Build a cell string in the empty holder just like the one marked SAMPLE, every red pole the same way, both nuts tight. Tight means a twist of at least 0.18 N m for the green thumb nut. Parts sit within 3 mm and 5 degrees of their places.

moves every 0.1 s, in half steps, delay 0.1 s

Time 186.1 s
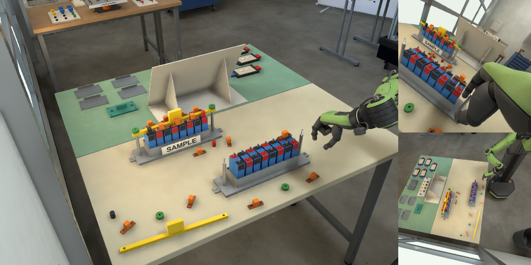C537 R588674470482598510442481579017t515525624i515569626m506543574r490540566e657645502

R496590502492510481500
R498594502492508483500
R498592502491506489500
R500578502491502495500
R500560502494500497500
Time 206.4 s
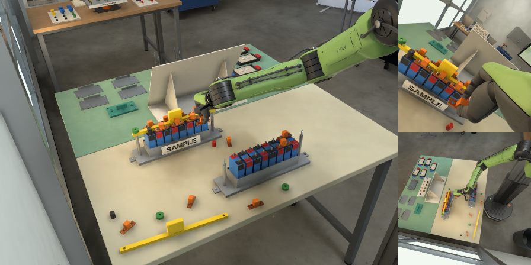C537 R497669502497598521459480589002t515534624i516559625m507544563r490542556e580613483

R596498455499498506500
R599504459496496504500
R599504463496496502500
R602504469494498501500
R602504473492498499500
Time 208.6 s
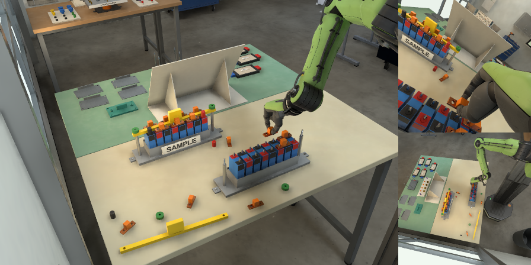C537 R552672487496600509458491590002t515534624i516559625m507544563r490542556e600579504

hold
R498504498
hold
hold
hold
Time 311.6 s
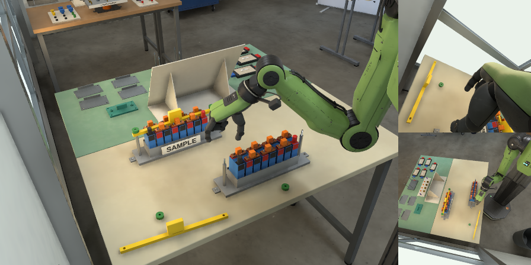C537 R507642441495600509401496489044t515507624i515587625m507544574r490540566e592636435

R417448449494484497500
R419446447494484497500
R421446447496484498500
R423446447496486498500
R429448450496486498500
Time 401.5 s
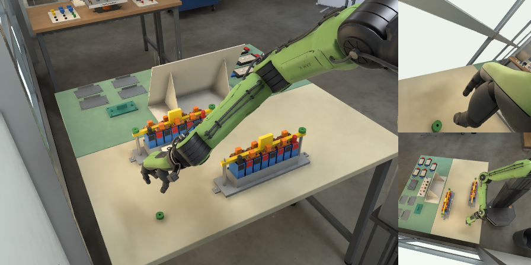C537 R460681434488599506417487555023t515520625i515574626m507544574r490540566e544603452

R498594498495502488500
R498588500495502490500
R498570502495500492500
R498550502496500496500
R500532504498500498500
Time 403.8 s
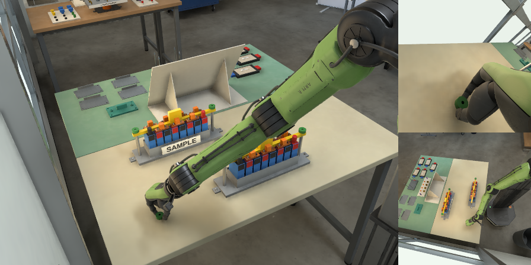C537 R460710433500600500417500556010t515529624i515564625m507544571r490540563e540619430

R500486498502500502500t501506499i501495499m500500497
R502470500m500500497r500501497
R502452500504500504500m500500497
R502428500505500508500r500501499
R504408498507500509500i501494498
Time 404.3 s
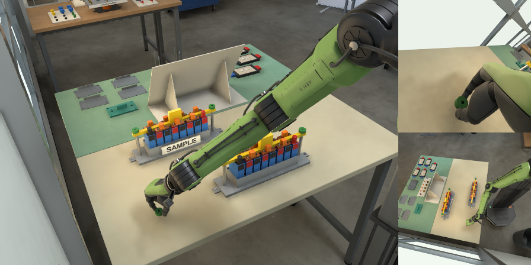C537 R460704433499600502417498556011t515529625i515565625m507544567r490541559e542616435

R504398496509500511500t501508498i501492498r500501499
R504394496507500513500t501510498i501491498m500501498
R508394495505498516500t501511497i501490497r500501498
R512398495505496516500t501512497i501488497
R531420485501490510500t501513496i502487496m500500499
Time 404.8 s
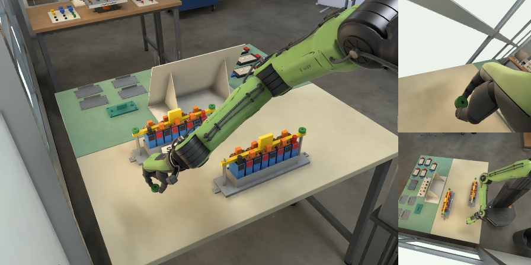C537 R460676433487599508418485555010t515529624i515565625m507545564r490542557e543600454

R561454466496482500500
R584480452493476491500r500501499
R596496449492476483500
R590504456494478482500
R575504463494482482500
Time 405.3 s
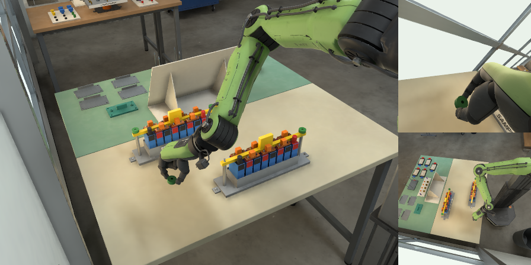C537 R477664424487599503410488541010t515530624i515564625m507545563r490543556e536575464

R552504477495488488500
R525504492
Rt501511497i502490497
Rt500506498i501493498
Rt500505499i500495499m499500501r500499501
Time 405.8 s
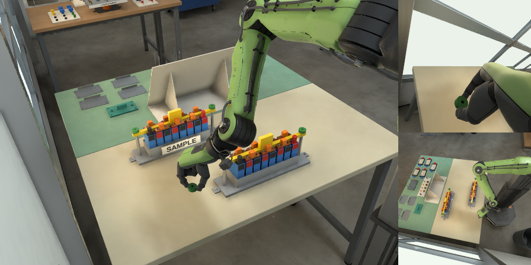C537 R488664418496600499406496533010t515530624i515564625m507545563r490544556e535571465

Rr500499502
Rm500500502
R502502498i501494499
hold
hold
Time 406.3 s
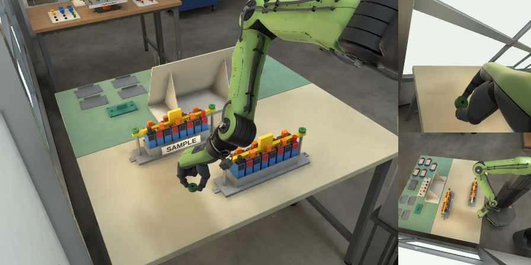C537 R488665418496600499406497533011t515529624i515565626m507545565r490543558e535571465

hold
B501500497
B503500486
B507500471
R500500502 B511500457
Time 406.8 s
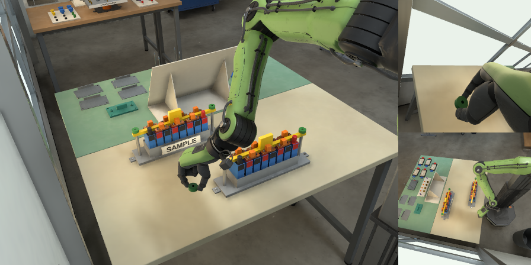C537 R489665420496600499406496535011t515529624i515565626m507545565r490543558e537572466

B514499446
B516499437
R502500500 B517499431
R502500502500500500500 B517499429
B517499428
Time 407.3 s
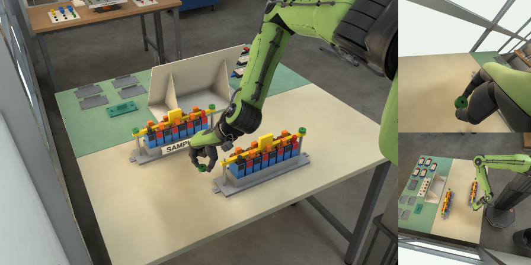C537 R496665440496600500416497554011t515529624i515565626m507545565r490543558e552571475

B517499432
B515499440
B512499451
R500498498 B509499463
R500498498 B505500477
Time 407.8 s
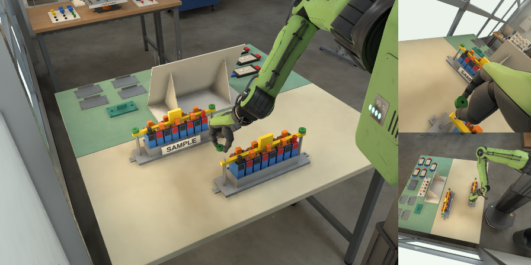C537 R509665461496600501431497572011t515529624i515565626m507545565r490543558e572571481

R500500498
R500500498
hold
hold
hold
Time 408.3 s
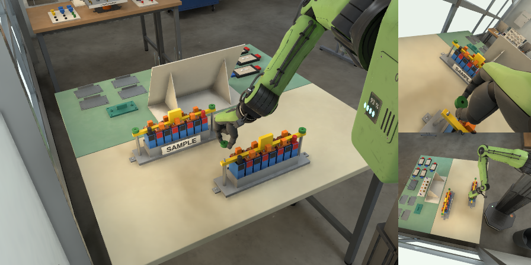C537 R512665464496600501433497575011t515529624i515565626m507545565r490543558e576571481

R500512500500494498500
R500526500498488496500
R500538500498490496500
R500542500498494498500
R498536498498500498500
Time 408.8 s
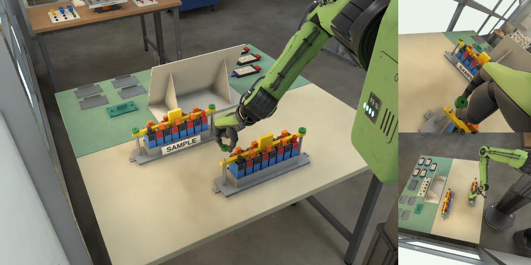C537 R512670464498600500429499571011t515529624i515565626m507545565r490543558e582578479

R498524498500504500500r500499501
R496512498500504500500
hold
Ri501493498
hold
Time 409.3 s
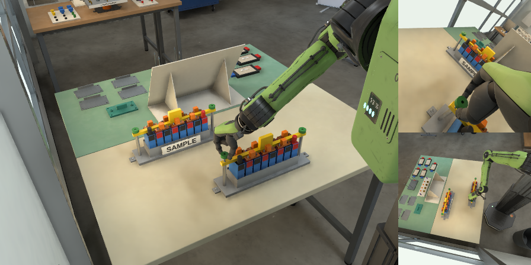C537 R512676463499600499430500572011t515529624i515565626m507545565r490542558e588588473

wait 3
R500498498
hold
hold
R500500500
hold
R500502500
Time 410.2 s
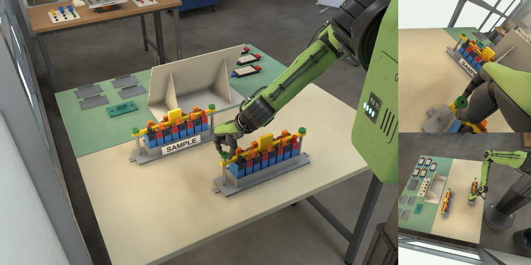C537 R512675463499600499430500572011t515529624i515565625m507545565r490542559e588588473

R500504502500498500500
R500506502
R500506500502500498500
R500506500502502498500
R500508500500504500500
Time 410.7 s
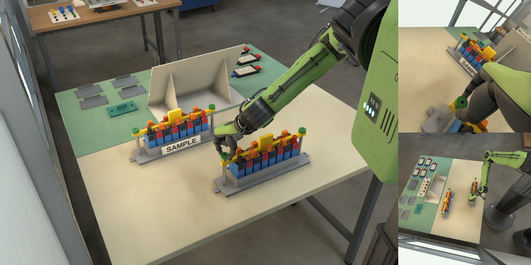C537 R512677464500600500430500571011t515529624i515565625m507545565r490542559e588590472

R500510500500506500500
R500508500500506500500
R500508498500504500500
R500508500500504500500
R500508500
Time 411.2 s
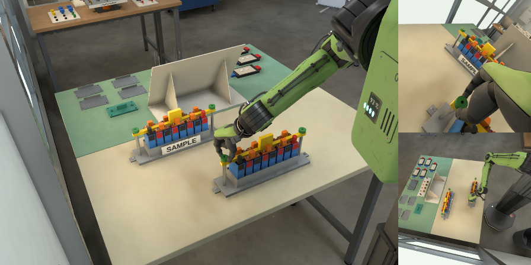C537 R512679464500600499433501574011t515529624i515565625m507545565r490542559e590594470

hold
R500502500500500500500t502507498
Rt502508498i501492498r500501499
Rt502509498i501490498m500500499r500501498
Rt501505499i501495499r500500499
Rt500499500i500501500m500500501r500499501
Rt500498500i500502500m500500501
Rt500497500i500503500
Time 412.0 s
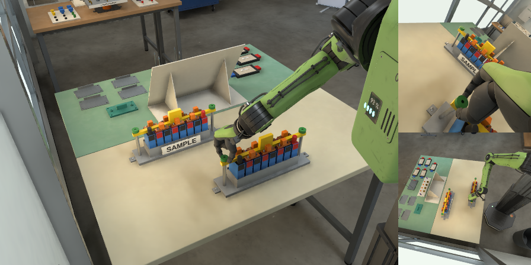C537 R512680464500600499434501575011t515529624i515565625m507545565r490542557e590595469

Rt500497500i500503500
Rt500497500
Rm500499504r500499503
Ri500501500m500499506r500499505
R497498488t501499500m499500506r500499506
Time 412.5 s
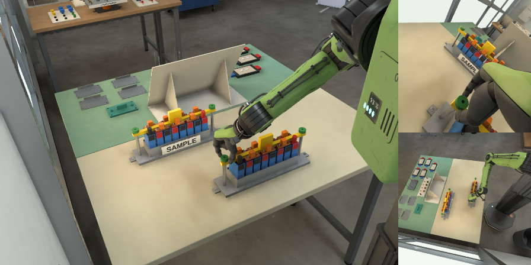C537 R512680464500600499434501575017t514525624i515569625m507544566r490541559e590595469

R491494467498500498500m499500504
R504494474
R529498507500500498500m500500502r500500501
R530500537
R503502550504502502500i500493499
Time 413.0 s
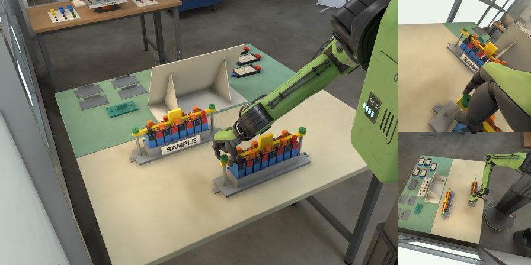C537 R513679461501600498434502575020t515524624i516575626m506544573r490540565e591595468

R470500529505500506500i500495499
R451500488i500499500
R464498459500500500500
R495498448496500496500
R528500471t504505500
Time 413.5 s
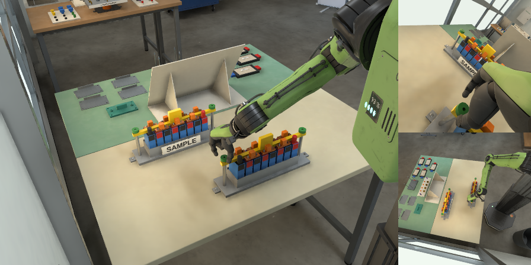C537 R508679463499600500434499575022t512520624i515570625m506544574r490540566e589599467

R549500512498500496500t501501500
R536500541500500500500
R505502552504502502500i499495499
R470500527505502506500t499500500
R453500486
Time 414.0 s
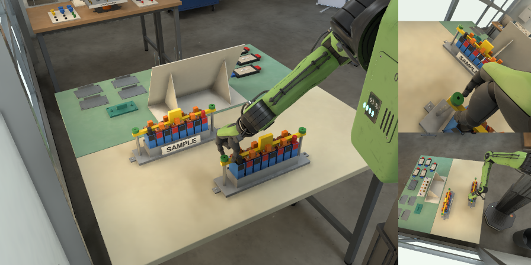C537 R514679466500600500434500575018t516524624i515570626m506544574r490540566e589591471

R466498459500500500500
R495498450496498496500t507505500
R528500471
R549500512498500496500t501501500
R536500539500500500500
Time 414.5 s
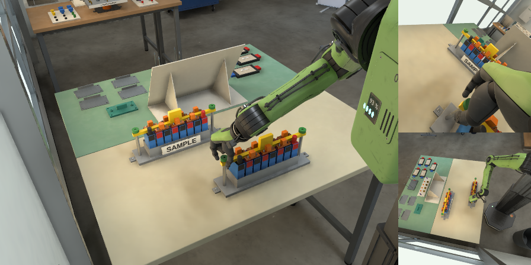C537 R511679459501600499434502575018t515524624i515570625m506544574r490540566e590599466

R505504552504502502500
R470500527505502506500
R451500486
R464498459500500500500
R495496450496498496500
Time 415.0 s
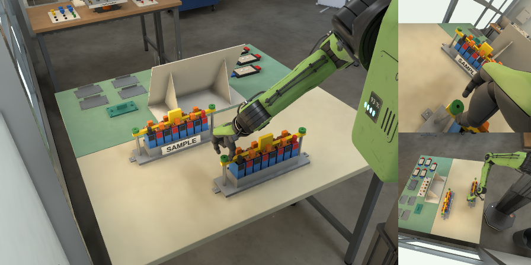C537 R510680466499600501434499575022t509519624i515570625m506544574r490540566e589596468

R530500471t504505499
R549502512498500496500t501501500
R534500539500500500500
R505502552504502502500
R470500527505502506500
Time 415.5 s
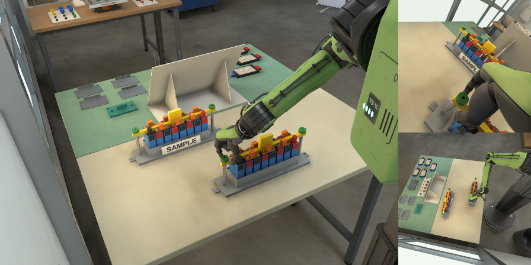C537 R514679463501600499434502575019t515524624i515573626m506544574r490540566e590593470

R453500486
R464498459500500500500
R495498450496500496500t506505500
R530500471496500496500t504505499
R549500512498500496500t501501500
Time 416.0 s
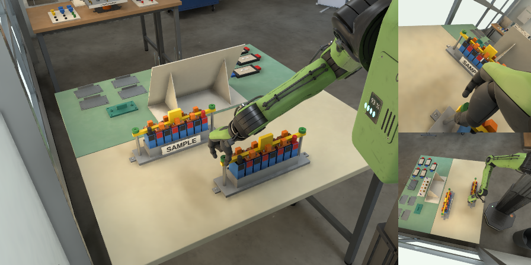C537 R509679460500600500434500575019t515523625i515570625m506544574r490540566e589600465

R534500539500500500500
R505502552504500502500t499500500
R470500527505500506500t499500500
R451500486
R464500459500500500500
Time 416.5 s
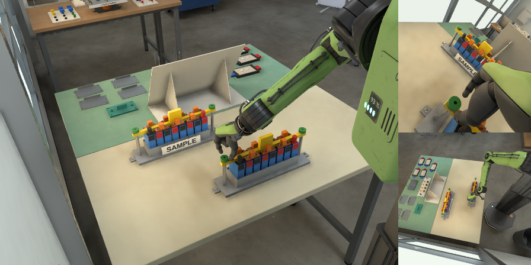C537 R512679467499600500434499575018t514523624i515570625m506544574r490540566e589593470

R497498450496500496500t507505500
R530498473
R549500512498500496500
R533500527500500500500
R500504520t499500500
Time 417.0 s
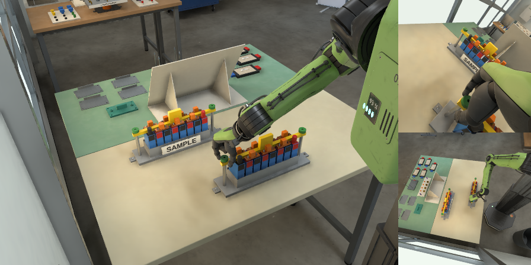C537 R513679461501600499434502575020t516524624i516575626m506544574r490540566e591596468

R478500504502500502500i500494499
R484498497502500502500i500498500
hold
hold
Ri499500500
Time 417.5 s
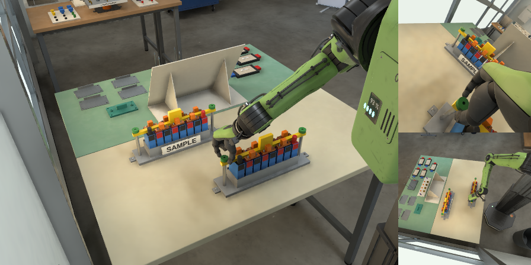C537 R511679463500600500434500575018t515524625i515569625m506544574r490540566e590596468

hold
R500500496500500500500
R496500480
R499500468498500498500
R519500492498500498500
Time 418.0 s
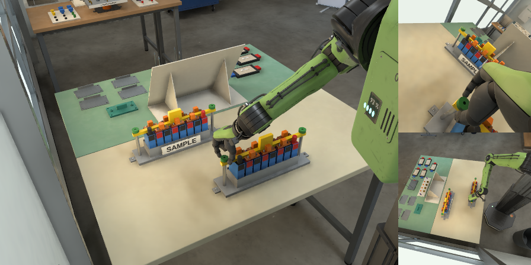C537 R511679462501600499434501575018t515524625i515570625m506544574r490540566e590597467

R537500527i500498500
R518500549502500502500i500495499
R486500543504500504500
R459500508504500504500
R453500470i501500500
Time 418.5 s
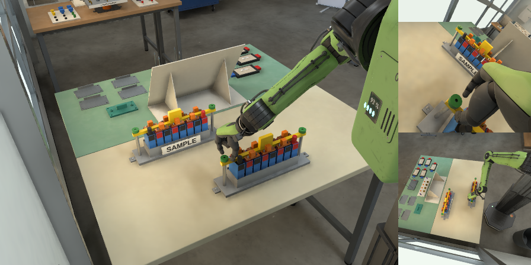C537 R513679467500600500434500575018t515524624i515570625m506544574r490540566e589592471

R480496452498500498500t504502500i500501500
R512496455496500496500t508506500
R539500490i499500500
R547502528498500498500t501501500
R523502550502502500500t499500500
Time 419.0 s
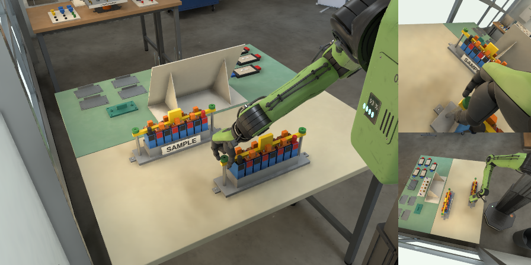C537 R512679460501600499434502575019t516524625i515572625m506544574r490540566e591597467

R486502545504502504500i500494500
R456500506504500504500
R453500468i500499500
R480496452498500498500t504502500
R512496457496500496500t508506500
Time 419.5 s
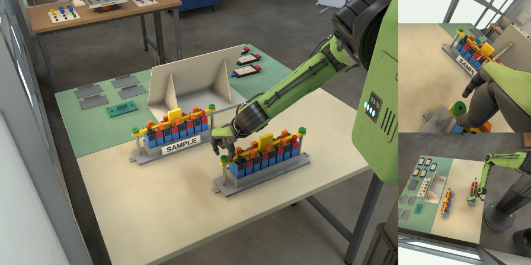C537 R509680465500600501434499575023t509519625i515570626m506544574r490540566e589598467

R541500492496500496500t503503500
R547502528t500501500
R522502548502500502500
R486502543504500504500i500494499
R458500506504500504500i500498500
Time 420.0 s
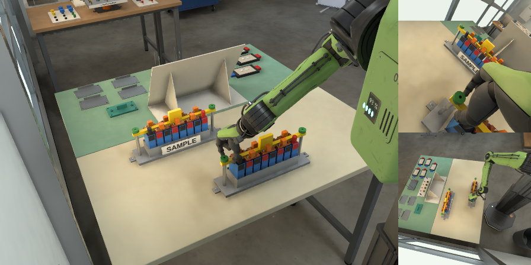C537 R515679465501600499434501575018t515524625i515571626m506544574r490540566e590592471

R453500468
R480496452498500498500
R512496457496500496500t507506500
R539500490496500496500
R545502528t501500500
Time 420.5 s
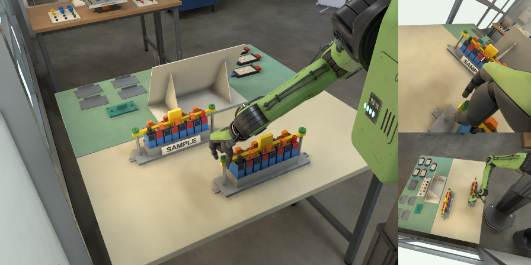C537 R510679460501600499434501575018t515523625i515570626m506544574r490540566e590600465

R522502548502502502500
R488502543504502504500t499499500
R459500508504500504500
R453500470
R480498452498500498500t504502500
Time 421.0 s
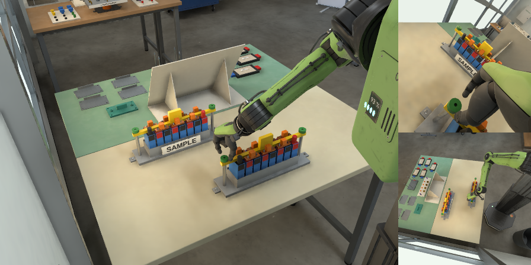C537 R511680467499600501434499575020t512522625i515570626m506544574r490540566e589594469

R512498455496500496500t508506499
R539500490496500496500t503503499
R547500528t500501500
R522502548502500500500
R486502543504500504500
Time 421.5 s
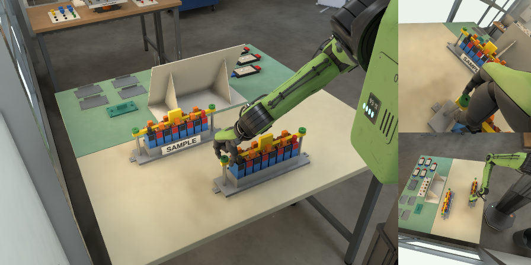C537 R514679462501600498434502575020t516524624i515575626m506544574r490540566e591594469

R459500508504502504500i500498499
R453498470
R480496452498500498500
R512498457496498496500t507506499i500501500
R541500490496500496500
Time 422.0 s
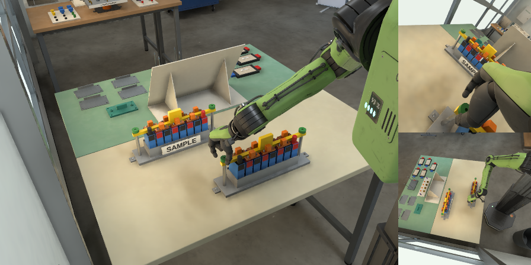C537 R508680462500600500434500575020t514522625i515569625m506544574r490540566e589600466

R546500524t500501500
R519502528t499499500i499498500
R485502511502500502500i499493499
R476500500
Ri500499500
